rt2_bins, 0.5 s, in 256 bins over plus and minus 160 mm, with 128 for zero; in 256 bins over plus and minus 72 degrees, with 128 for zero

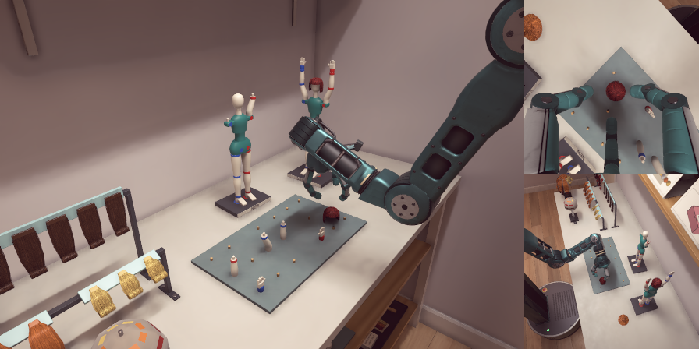R 451 -103 113, -8 -29 -95, -29 92 -25, 61, tips 0 -39 152, 34 19 152, -33 19 152. Base. Camera -10 674 596, 61 -66 -44, -74 -67 -2

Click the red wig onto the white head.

0 127 130 120 118 129 142 150 128 128 128 128 128 128 128 128 128 128 128 128
